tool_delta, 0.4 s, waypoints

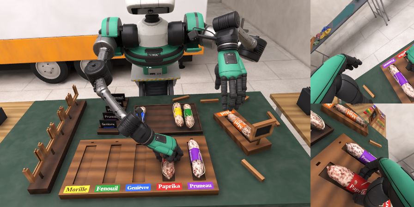R 16 620 531, 8 100 2, 100 -8 -1, 35, tips 15 20 124, 24 70 125, 6 70 125, -10 42 56, -22 42 51. L 190 375 562, 0 100 0, 0 0 100, 96, tips 15 12 123, 21 -106 124, 4 -106 125, -13 -107 122, -28 -104 102. Base. Camera 1485, -3 57 82, 100 5 0

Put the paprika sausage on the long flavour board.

R500500501500500500509t500495500i500505500m500505500r500500500l500500500 L500500500 B500500500
